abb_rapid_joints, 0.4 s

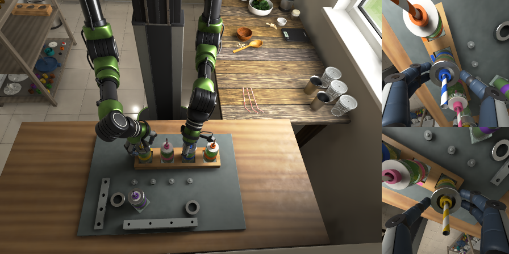R joints -13 15 82 39 -108 78, 510 -52 1006, 0 0 -100, 55 -83 0, 54, tips 0 -36 146, 12 35 146, -12 36 146. L joints -8 -2 102 13 -62 161, 514 137 1007, 0 -1 -100, 90 -43 1, 54, tips 0 36 145, 12 -35 146, -12 -36 146. Torso joints 838. Base. Camera 890 77 1808, -50 7 -86, 4 100 6
T_ROB_R: MoveAbsJ [-13.2,15.1,81.7,39.4,-107.9,78.4], vmax, fine, tool0;
T_ROB_R: g_MoveTo 54.2;
T_ROB_R: Set_thumb [0.0,-35.9,145.5];
T_ROB_R: Set_index [11.5,35.1,146.4];
T_ROB_R: Set_middle [-11.5,35.7,146.4];
T_ROB_L: MoveAbsJ [-8.1,-1.8,102.5,12.9,-62.0,160.8], vmax, fine, tool0;
T_ROB_L: g_MoveTo 53.7;
T_ROB_L: Set_thumb [0.0,35.7,145.2];
T_ROB_L: Set_index [11.5,-34.7,146.4];
T_ROB_L: Set_middle [-11.5,-35.6,146.3];
Set_torso [838.4];
Set_base [0.0,0.0,0.0];

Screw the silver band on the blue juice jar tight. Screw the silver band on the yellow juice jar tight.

T_ROB_R: MoveAbsJ [-12.8,9.2,89.5,39.0,-89.4,104.0], vmax, fine, tool0;
T_ROB_R: g_MoveTo 35.9;
T_ROB_R: Set_thumb [0.0,-23.8,142.6];
T_ROB_R: Set_index [11.5,26.4,144.6];
T_ROB_R: Set_middle [-11.5,25.3,144.9];
T_ROB_L: MoveAbsJ [-3.8,1.7,98.6,31.9,-76.0,125.6], vmax, fine, tool0;
T_ROB_L: g_MoveTo 35.8;
T_ROB_L: Set_thumb [0.0,21.8,142.4];
T_ROB_L: Set_index [11.5,-24.1,144.5];
T_ROB_L: Set_middle [-11.5,-24.7,144.9];
Set_base [0.2,0.1,0.0];
